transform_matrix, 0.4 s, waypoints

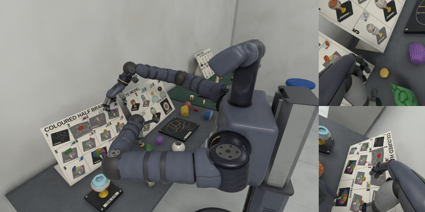R 631 -101 262, 0 0 -100, 64 77 0, 69, tips 15 5 124, 24 88 125, 6 89 125, -10 40 66, -21 40 59. L 524 -108 65, -1 0 -100, -62 79 1, 23, tips 16 -20 107, 17 -73 107, 6 -44 75, -10 -40 66, -22 -39 60. Base. Camera 105 637 730, 32 -83 -47, -94 -34 -4
right matrix: -0.769 0.640 0.001 0.631 0.640 0.769 0.000 -0.101 -0.001 0.001 -1.000 0.262; gripper: 0.069; thumb: 0.015 0.005 0.124; index: 0.024 0.088 0.125; middle: 0.006 0.089 0.125; ring: -0.010 0.040 0.066; little: -0.021 0.040 0.059
left matrix: -0.787 -0.617 -0.008 0.524 -0.617 0.787 0.002 -0.108 0.006 0.007 -1.000 0.065; gripper: 0.023; thumb: 0.016 -0.020 0.107; index: 0.017 -0.073 0.107; middle: 0.006 -0.044 0.075; ring: -0.010 -0.040 0.066; little: -0.022 -0.039 0.060
base: 0.000 0.000 0.000

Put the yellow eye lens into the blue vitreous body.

right matrix: -0.763 0.646 0.001 0.631 0.646 0.763 0.001 -0.101 0.000 0.002 -1.000 0.262; thumb: 0.015 0.004 0.124; middle: 0.006 0.090 0.125; ring: -0.010 0.040 0.065
left matrix: -0.831 -0.556 0.001 0.531 -0.556 0.831 -0.001 -0.143 0.000 -0.001 -1.000 0.029; ring: -0.010 -0.040 0.067; little: -0.021 -0.039 0.060
